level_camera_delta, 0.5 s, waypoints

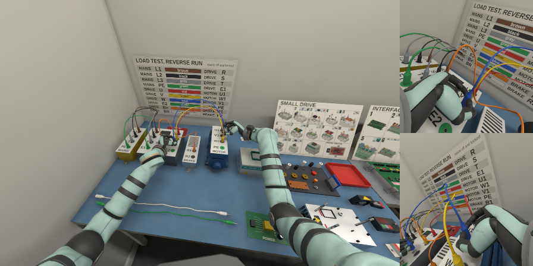R 112 425 506, -92 39 5, 2 -6 100, 3, tips 15 26 90, 16 47 91, 6 38 52. L -124 479 499, 68 36 64, 70 -4 -72, 3, tips 13 -26 90, 16 -46 91, 5 -38 52. Base. Head -7 36. Camera 602, 1 66 75, 100 -1 0

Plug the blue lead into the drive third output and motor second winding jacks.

R500514501499500501497t500507497i501493496m500500500 L500514500501500499497t501493497i502509493m500500500 B500500500
